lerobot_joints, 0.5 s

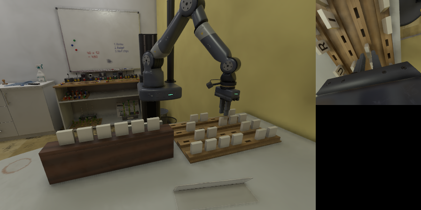R joints -37 53 84 0 43 -58, 443 286 92, -1 -1 -100, -100 -9 1, 21. Torso joints 534. Base. Camera 1018 -149 359, -93 17 -32, 19 98 -3
{"j1.pos": -36.7, "j2.pos": 52.9, "j3.pos": 84.3, "j4.pos": -0.1, "j5.pos": 43.1, "j6.pos": -58.2, "grip.pos": 19, "t1.pos": 534.3, "forward.pos": 0.0, "left.pos": 0.0, "turn_left.pos": 0.0}

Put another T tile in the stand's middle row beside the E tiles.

{"j1.pos": -36.6, "j2.pos": 53.2, "j3.pos": 84.5, "j4.pos": 0.2, "j5.pos": 42.6, "j6.pos": -58.5, "grip.pos": 19, "t1.pos": 534.3, "forward.pos": 0.0, "left.pos": 0.0, "turn_left.pos": 0.0}
